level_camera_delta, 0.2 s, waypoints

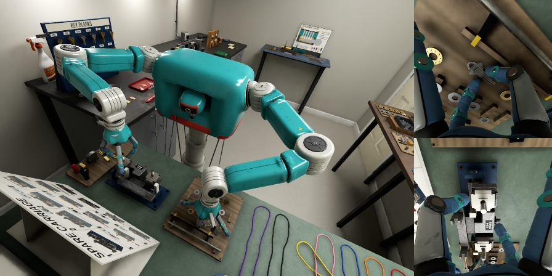R -242 517 484, 0 100 0, 94 0 33, 54, tips 0 -34 123, 95 0 110, 0 34 123, -93 0 112. L 77 640 320, 0 100 0, -53 -1 -85, 15, tips 0 14 123, 94 0 111, 0 -14 123, -94 0 111. Base. Camera 661, 9 64 76, 99 -14 0

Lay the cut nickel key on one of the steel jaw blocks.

R500500500500500500501t500500500i501500499m500500500r497500497 L501501500500500500496t500496500i503500498m500503500r497500497 B500500500
